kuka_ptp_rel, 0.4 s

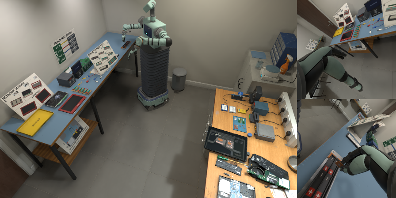R joints -37 45 35 102 115 -85 -42, 184 -529 87, 0 0 -100, 82 57 1, 0, tips 12 33 104, 20 45 105, 5 44 105. L joints 64 90 -53 113 97 -76 66, 478 343 344, 0 0 -100, -100 0 0, 81, tips 13 10 103, 18 -89 104, 3 -89 105. Torso joints 375. Base. Camera 1232 1925 1413, -37 -62 -70, -85 52 -2

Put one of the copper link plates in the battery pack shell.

R: PTP_REL {A1 2.56, A2 -2.06, A3 -2.85, A4 -5.73, A5 -0.33, A6 -1.45, A7 -8.54}
